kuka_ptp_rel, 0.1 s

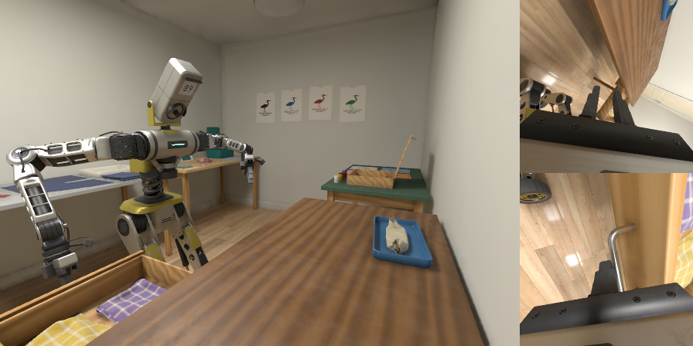R joints 96 135 -144 113 -113 26 -103, 131 -487 701, 37 0 -93, 93 -1 37, 0. L joints 94 109 -105 137 107 -40 -126, 329 268 949, 48 -59 -66, 41 -51 76, 24. Torso joints 379. Base. Camera 972 -855 1203, -46 87 -17, 88 47 0

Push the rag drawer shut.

R: PTP_REL {A1 1.41, A2 -1.77, A3 -0.04, A4 0.17, A5 -1.84, A6 3.19, A7 3.35}
R: GRIP(2.8)
L: PTP_REL {A1 0.00, A2 -0.06, A3 0.00, A4 -0.02, A5 -0.03, A6 0.01, A7 0.06}
SET_base({forward 0.1, left 0.0, turn_left 0.05})
